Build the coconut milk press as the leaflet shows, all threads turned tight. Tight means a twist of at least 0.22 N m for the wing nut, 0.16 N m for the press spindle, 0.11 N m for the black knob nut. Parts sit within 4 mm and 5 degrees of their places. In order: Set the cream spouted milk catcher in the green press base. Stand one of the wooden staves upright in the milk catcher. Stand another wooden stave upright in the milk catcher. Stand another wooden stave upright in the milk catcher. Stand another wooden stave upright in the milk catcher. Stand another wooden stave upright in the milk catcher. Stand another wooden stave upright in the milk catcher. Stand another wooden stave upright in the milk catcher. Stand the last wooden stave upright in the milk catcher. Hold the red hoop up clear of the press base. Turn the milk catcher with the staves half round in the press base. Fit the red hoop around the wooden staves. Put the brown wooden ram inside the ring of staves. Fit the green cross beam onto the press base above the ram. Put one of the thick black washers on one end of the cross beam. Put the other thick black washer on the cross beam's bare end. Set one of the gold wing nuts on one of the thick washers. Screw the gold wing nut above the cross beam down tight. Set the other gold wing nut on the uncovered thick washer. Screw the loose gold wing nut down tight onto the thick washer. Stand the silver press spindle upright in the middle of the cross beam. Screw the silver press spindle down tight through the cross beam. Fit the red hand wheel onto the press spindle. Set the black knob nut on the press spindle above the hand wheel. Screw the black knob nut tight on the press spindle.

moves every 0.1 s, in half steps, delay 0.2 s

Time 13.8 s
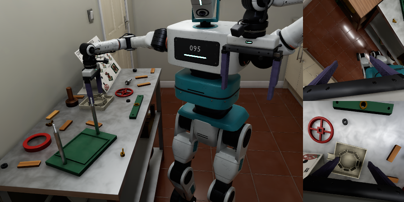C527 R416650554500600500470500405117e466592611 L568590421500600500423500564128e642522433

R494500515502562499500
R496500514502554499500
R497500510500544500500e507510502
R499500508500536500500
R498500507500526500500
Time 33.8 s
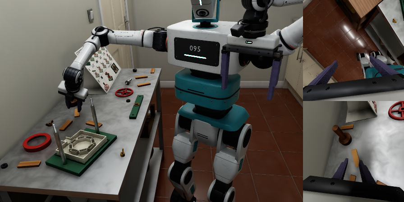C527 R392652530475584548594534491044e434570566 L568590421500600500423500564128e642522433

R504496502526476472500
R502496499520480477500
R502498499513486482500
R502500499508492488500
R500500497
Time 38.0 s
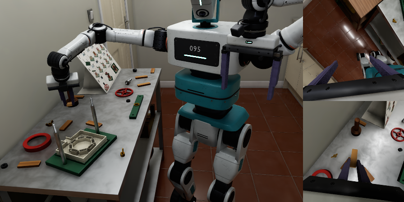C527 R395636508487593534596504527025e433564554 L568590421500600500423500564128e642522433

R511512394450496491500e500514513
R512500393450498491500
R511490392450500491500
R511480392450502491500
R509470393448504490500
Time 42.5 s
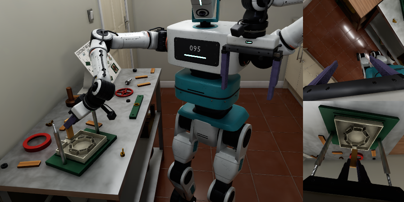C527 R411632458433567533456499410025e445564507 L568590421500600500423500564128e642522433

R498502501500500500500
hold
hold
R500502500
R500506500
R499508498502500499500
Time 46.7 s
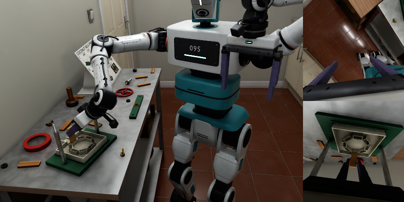C527 R412639458434568532455499411030e445567507 L568590420500600500423500564128e642522433

R492458525465512492500
R485458535454516491500
R476462547446522490505
R469472558440526486500
R464482567438526483509
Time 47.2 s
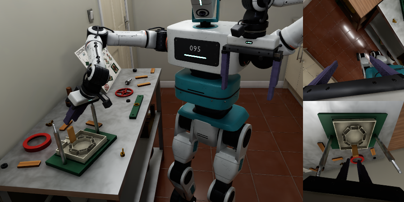C527 R410628463441579518446478419030e437561524 L568590420500600500423500564128e642522432

R462494574439528482500e502530670
R463504578440530479504e524538668
R463514576440528476500
R465526571442528472500
R470536568444526468500
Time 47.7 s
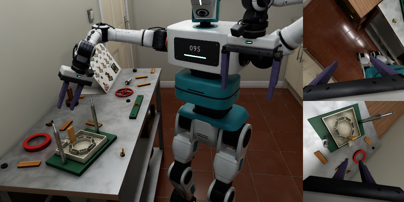C527 R400625484456587477421450463043e438570578 L568590421500600500423500564128e642522433

R473544565445526467500
R476554560446524464500
R478560553449520464500
R478556546457518468500
R481550538465514472500
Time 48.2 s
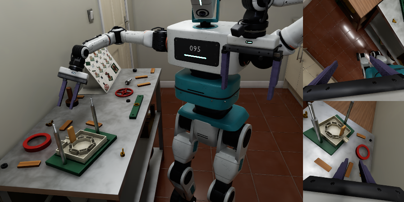C527 R393635500472578445405468504043e452579601 L568590421500600500423500564128e642522433

R487542528471510477500
R491532517479508483500
R495522509488504489500
R498514504495502494500e496508495
R500506500e499506498
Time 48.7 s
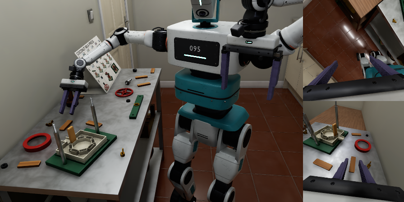C527 R388649510481563424403498523043e456581604 L568590421500600500423500564128e642522433

Re500502500
hold
hold
R500506500
R500516500
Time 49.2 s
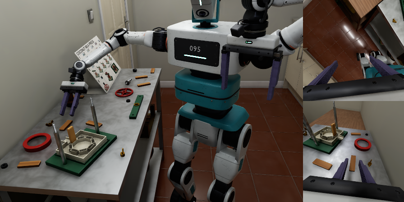C527 R388650511482562424403500523043e456582604 L568590421500600500423500564128e642522433

R500526500
R500532500498500501500
R502530499
R500524500
R500518500
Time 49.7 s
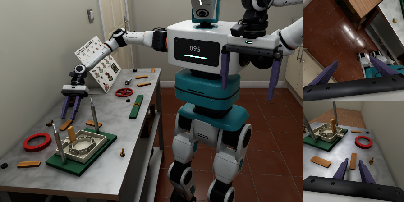C527 R388657510482561423403500523043e454582602 L568590421500600500423500564128e642522433

R500510500
R500504500
hold
hold
R500500500500500500472
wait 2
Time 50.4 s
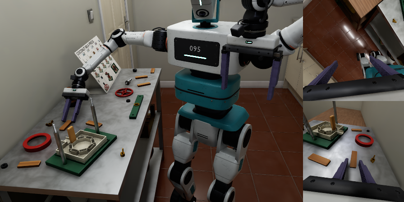C527 R388660510481561423403500523043e453582601 L568590421500600500423500564128e642522433

hold
hold
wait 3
R502494499
R502486496503498500500
R507474492508496507500
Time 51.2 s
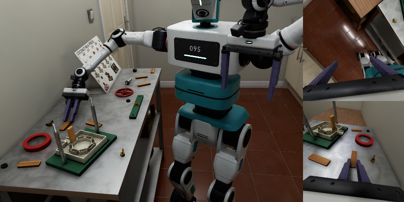C527 R388660510481561423403500523025e453582602 L568590421500600500423500564128e642522433

R510460487513494513500
R513444482519492518500
R518428475527488522500
R522416470534484527500
R523406464541482532500
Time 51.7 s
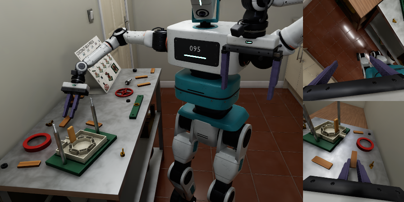C527 R390650507479567429402489518025e456581604 L568590421500600500423500564128e642522433

R526408456545480534500
R533414448546478532500
R539428440549476530500
R546440433550474527500e433458390
R554456424551472523500e437446369
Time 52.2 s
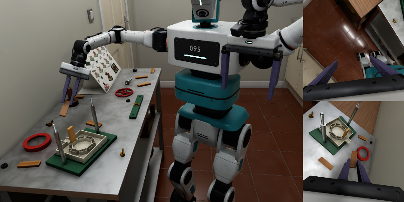C527 R399624495467584456411457486025e445575591 L568590421500600500423500564128e642522433

R559470420553472522500e449440349
R561492416553472519500e468444334
R561508413554472516500
R561524416554472513500
R559536420552472510500
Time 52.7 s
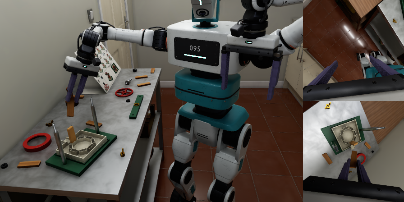C527 R413615475456589487428457446025e434563558 L568590421500600500423500564128e642522433

R551546429546474507500
R544550439542476505500
R535548451534480504500
R526542462525484503500
R517532473520490502500
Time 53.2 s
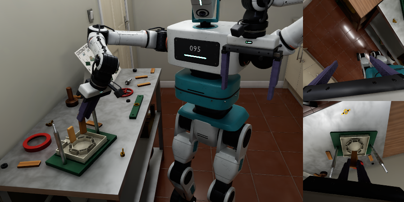C527 R428627453447583520450488414025e444562510 L568590421500600500423500564128e642522433

R512520483513494500500
R507510492
R502502499500498500500
R500500500
hold
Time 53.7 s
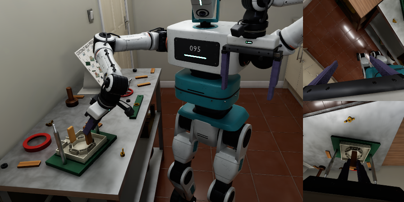C527 R432633448445579527456500410025e449565501 L568590421500600500423500564128e642522433

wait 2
R500502500
R500506500502500499500
R500510500
R502512499
R500512500e504502492
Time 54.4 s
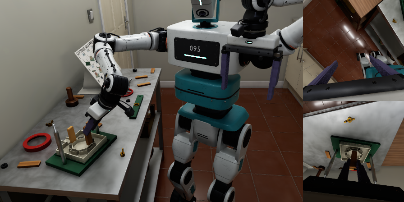C527 R432634448445579527456500410025e449566501 L568590421500600500423500564128e642522433

R500512500503502500500e505500496
R500510500
R500512500500500500500
R499512498
R500510500
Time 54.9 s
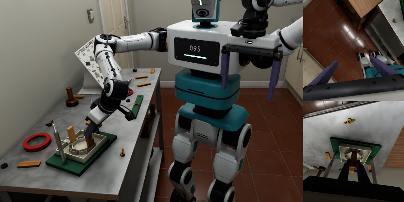C527 R432637448445579529456502410025e450567500 L568590421500600500423500564128e642522433

R500510500
R500512500
R500512500
R500510500
hold
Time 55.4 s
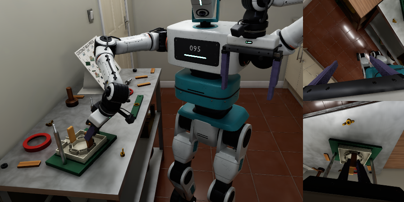C527 R432640448445579528456501410025e450569500 L568590421500600500423500564128e642522433

R500500500
hold
hold
hold
hold
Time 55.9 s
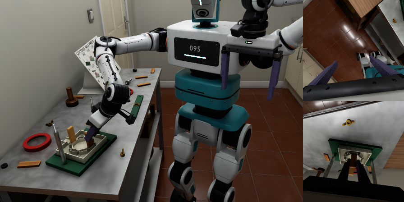C527 R432640448445579528456501410025e450569500 L568590421500600500423500564128e642522433

hold
hold
R500500500500500500510
R500500500500500500505
hold
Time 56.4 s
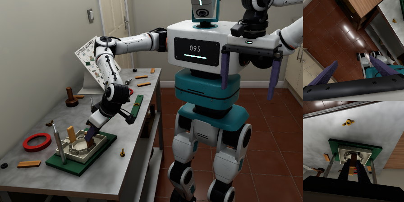C527 R432640448445579528456501410025e450569500 L568590421500600500423500564128e642522433

hold
hold
hold
hold
R502496499
R503488498
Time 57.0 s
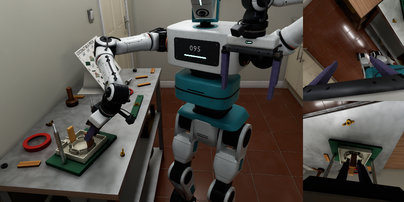C527 R432641448445579528456501410030e450569500 L568590421500600500423500564128e642522433

R506476501
R508464507e501470504
R511448514e503444510
R515434522500500500507e504432517
R518422532e506422526
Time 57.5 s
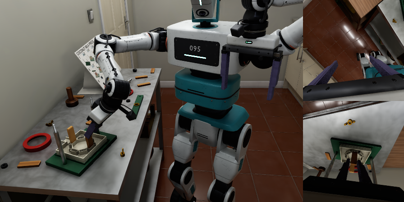C527 R433635448445579528456501410030e450565500 L568590421500600500423500564128e642522433

R521414539500500500512e510412535
R524416543e516412539
R522424544e516426539
R518438539502502499500e512448534
R515452532e511460527
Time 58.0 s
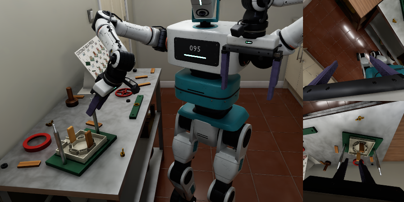C527 R438614457445579527457500410042e452543508 L568590421500600500423500564128e642522432

R512468521e512468518
R507480512502500499503e510478510
R502490506e507490502
hold
hold
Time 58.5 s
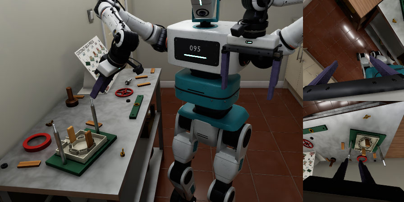C527 R442602465445579527456501410042e455532516 L568590421500600500423500564128e642522433

hold
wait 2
B500500503
B500500513
B500500527
R502500499 B500500541
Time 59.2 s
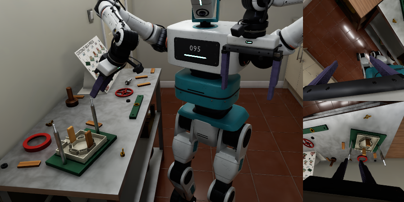C527 R443602464445579527457501410045e455532514 L569590421500600500422500563128e644522434

R502500496 L503500500 B500500552
L503500500 B500500561
B500500568
B500500571
B500500571
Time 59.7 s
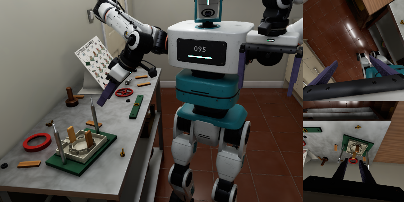C527 R455602442441579517475501403045e459532491 L588590423500600500412500547128e660522452

B500500568
B500500562
B500500554
B500500544
R498500501 B500500531
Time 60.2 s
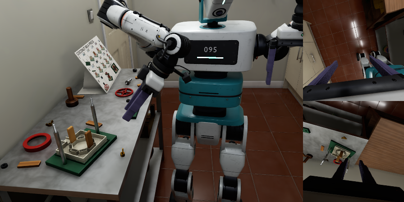C527 R479602417439579501500501400045e470532466 L612590433500600500403500523128e674522478

B500500517
R496500501 L497500500 B503500505
B513500499
R499502498 B527500499
L499502493 B541500500
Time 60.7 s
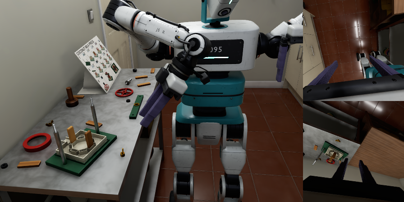C527 R487602410439579496509501400045e472532458 L618590436500600500401500515128e676522483

B551500500
B556500500
B556500501
B551500501
B542500500
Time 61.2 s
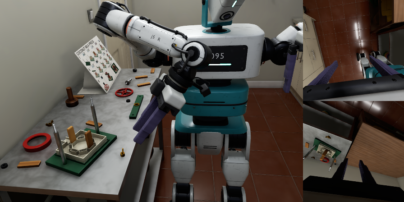C527 R483602384439579496509501400045e468532431 L614590410500600500401500515128e671522456

B531500500
B516500500
B504500499
B498500494
B498500487
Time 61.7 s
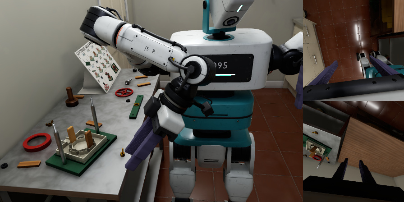C527 R481602366439579496509502400045e466532417 L611590392500600501401500515128e669522441

B500500480
B501500474
R498500501 L499500498 B501500468
B500500461
R498500501500502500500 B500500455
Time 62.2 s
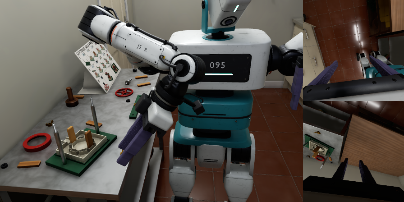C527 R474602372439579499503501400045e463532423 L607590390500600500402500521128e667522435

B500500450
B500500445
B500500440
L498500501 B500500436
R498500501 B500500432
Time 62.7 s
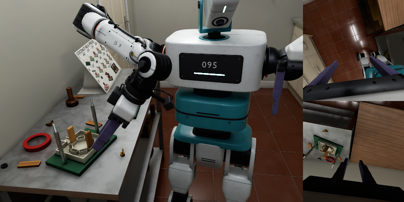C527 R455602391440579512482501402045e453532446 L588590382500600500408500540128e655522411

B500500428
B500500425
B500500423
B500500421
B500500419
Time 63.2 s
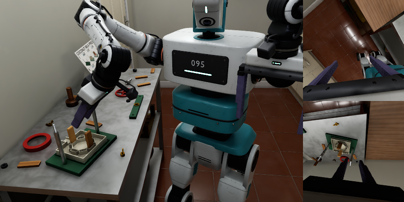C527 R437602419445579526458501409045e448532470 L564590378500600500421500561128e638522392

B500500418
B500500418
B500500418
B500500419
B500500420
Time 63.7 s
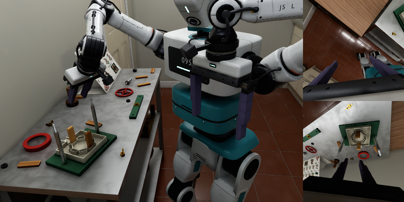C527 R424602463457579544430501429045e454532511 L530590381500600500447500585128e600522368

B500500422
B500500424
B500500427
B500500430
B500500434
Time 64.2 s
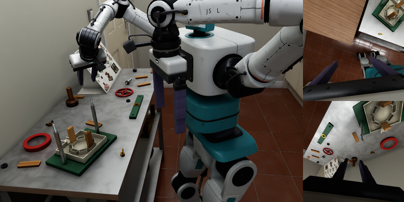C527 R426602500471579554413501451045e465532535 L505590392500600500472500596128e573522361

B500500439
B500500444
B500500449
B500500454
B500500459
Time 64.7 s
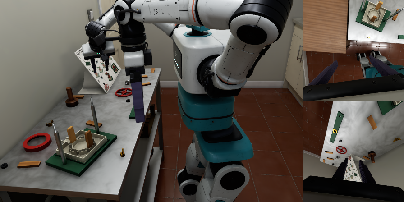C527 R436602532485579559403501474045e483532556 L486590408500600500497500600128e544522361

R499500498 B500500465
B500500472
B500500478
L500500497 B500500485
R500500497 B500500492
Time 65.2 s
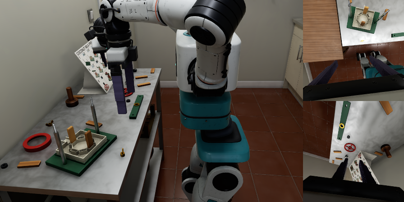C527 R446602551495579561401501490045e497532567 L476590420500600500513500599128e525522364

hold
hold
hold
hold
R503506508498504501500
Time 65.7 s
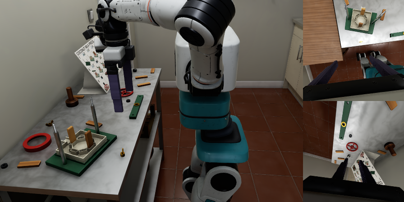C527 R448602552496579561400501492045e498532567 L475590422500600500515500599128e523522365

R509516518497512502500
R513526533494520502500
R519536543492526503500
R525548557491534505500
R529556569489542506500e521526555
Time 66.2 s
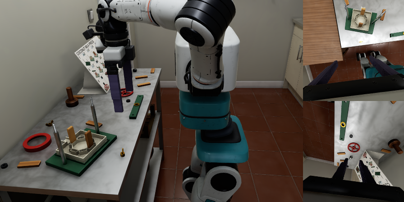C527 R450606558501581559400499503045e498534571 L475590422500600500515500599128e523522364

R534564581489550506500e526532561
R537572585489554506500e528542564
R540574588491556505500e530544560
R538572590492556503500e529550556
R538572590496556501500e528564554
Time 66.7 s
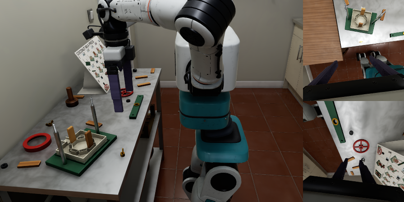C527 R461626581523587543415497552045e506545590 L475590422500600500515500599128e523522364

R539572587496556498500e523566545
R535566579498552497500e520562535
R530556570500546497500e516554526
R525546560503538498500e506536513
R520536548503530498500
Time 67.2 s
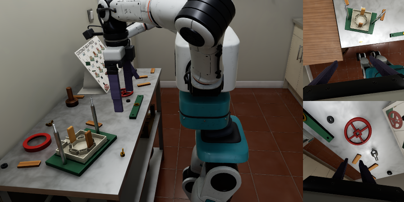C527 R471645604542588523452501588045e512562602 L475590422500600500515500599128e523522364

R513526533502522499500
R509518521502514499500
R503508510
hold
hold
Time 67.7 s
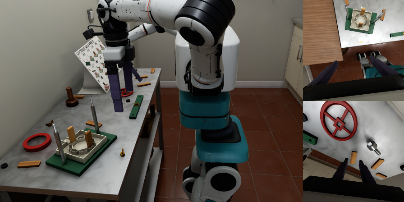C527 R474651613548587515469500595045e512566603 L475590422500600500515500599128e523522364

R500500500500500500500
R500500500
hold
R499508498
R500516497
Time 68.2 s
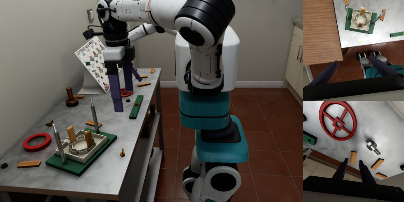C527 R474651613548587516469500595045e512566603 L475590422500600500515500599128e523522364

R500524497e500522503
R499532498
R502532499
R500524500
R500518500
